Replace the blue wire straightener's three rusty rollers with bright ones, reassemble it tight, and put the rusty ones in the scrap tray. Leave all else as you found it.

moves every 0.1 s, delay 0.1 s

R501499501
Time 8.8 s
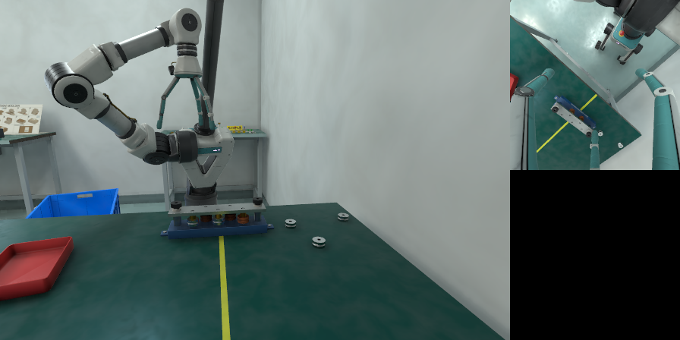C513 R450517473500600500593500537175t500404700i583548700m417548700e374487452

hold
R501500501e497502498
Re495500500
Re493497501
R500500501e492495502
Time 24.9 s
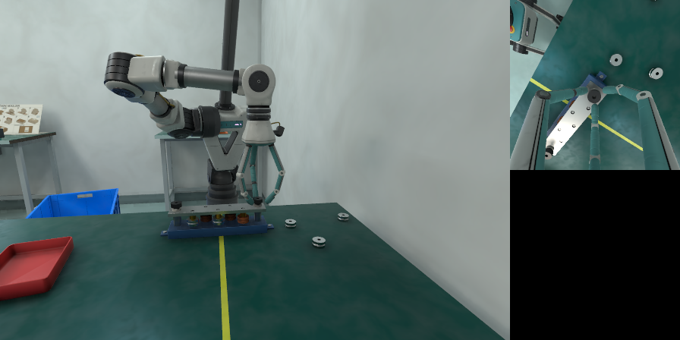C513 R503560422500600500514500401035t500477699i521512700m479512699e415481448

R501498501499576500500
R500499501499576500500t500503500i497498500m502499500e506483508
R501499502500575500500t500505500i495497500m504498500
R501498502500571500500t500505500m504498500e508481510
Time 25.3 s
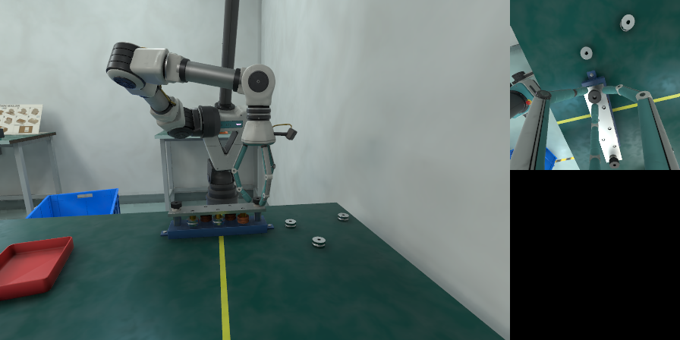C513 R503561421500600500431500428032t500478699i519511700m480511699e417475451

R500498501500550500500t500505500i495497500m504498500
R500498501499527500500t500505500i495497500m500499500
Rt500501500i498499500m501499500
R500499501t500507498i491496497m509494497
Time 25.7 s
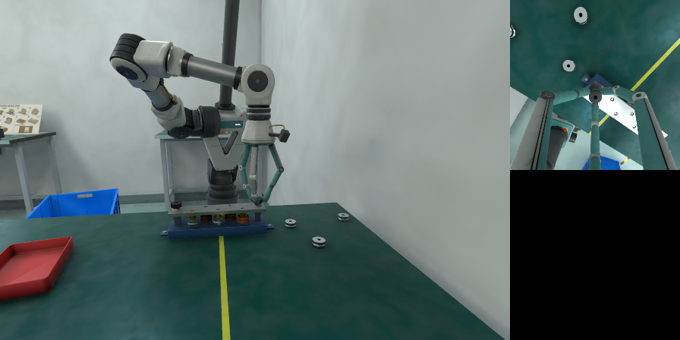C513 R503560422500600500404500473024t500482700i516508700m483510700e418469454

Rt500512495i485493493m516491494
Ri484493493
Ri485493494
R500498501500496500500
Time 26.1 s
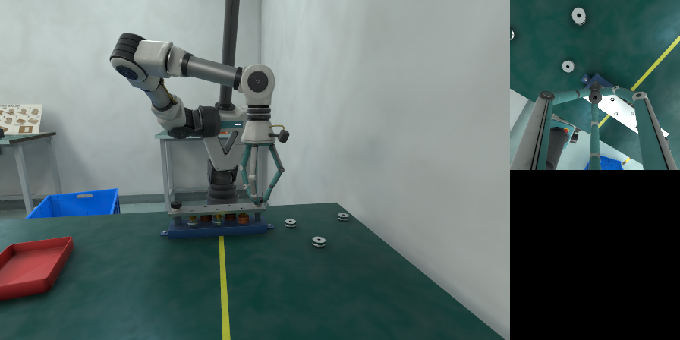C513 R503561422500600500403500475021t500484699i514508699m484509699e418469454

R500498502500475500500i486494495
R500498502500451500500
R500498501500434500500e495522488
R500498501500427500500
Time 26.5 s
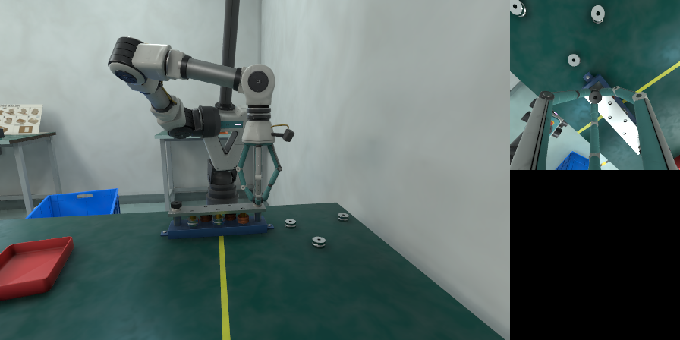C513 R503560422500600500417500444021t500484699i514509699m483508699e417471453

R500498501500425500500t500512496i485491494m518493494e495521490
R500498501500425500500t500514495i484489493m520493493
R500498500500425500500t500516495i482488492m522493492e497518492
R500498500500425500500i481487492m523492492
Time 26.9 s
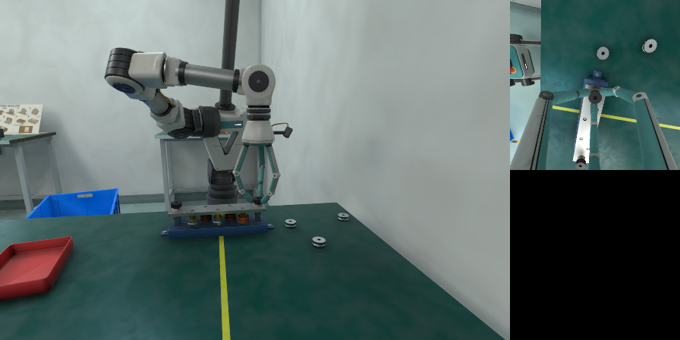C513 R503560422500600500491500400021t500484699i514509699m483507699e415478450

R501498500500425500500i481488492m522493492e499517493
R501498500500424500500
R502498500500424500500e499516494
R502498500500425500500
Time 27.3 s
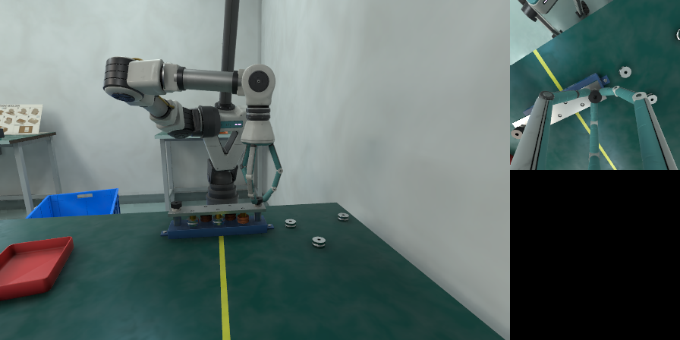C513 R503560422500600500573500431021t500483699i514508699m484507699e414484447

R502498500500425500500e500514495
R502498500500425500500m521494493
R502498500500424499500e500515495
R502498501500424499500
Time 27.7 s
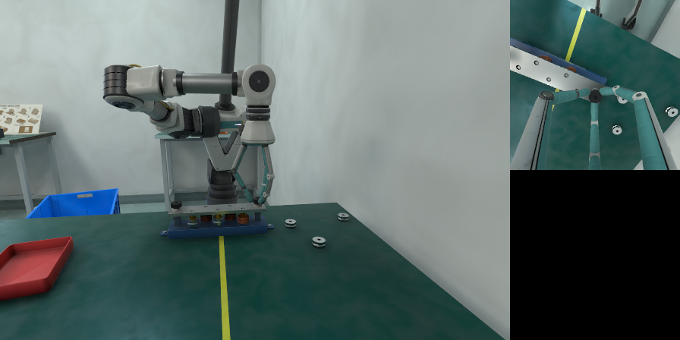C513 R502560422500600500599500513021t500483699i515508699m485508699e414489446

R502498501500425500500e501513496
R502498502500425500500
R503498502500425500500e501511497
R502498502500424500500
